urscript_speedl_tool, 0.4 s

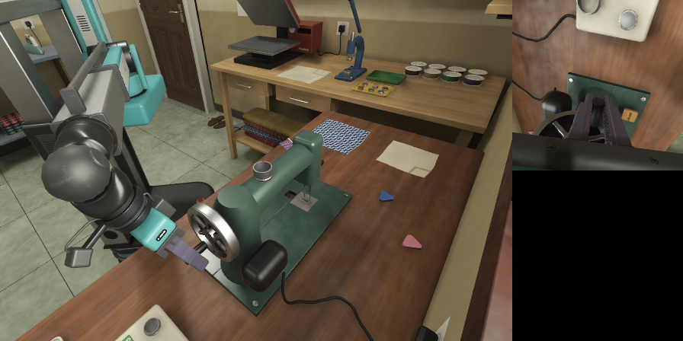R -148 445 289, 36 93 10, -73 21 64, 18. Camera 564, -5 62 78, 100 7 0

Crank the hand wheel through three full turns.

speedl(in_tool([0.003, -0.109, 0.007, 0.00, 0.00, 0.00]), a=5)
rq_move(227)
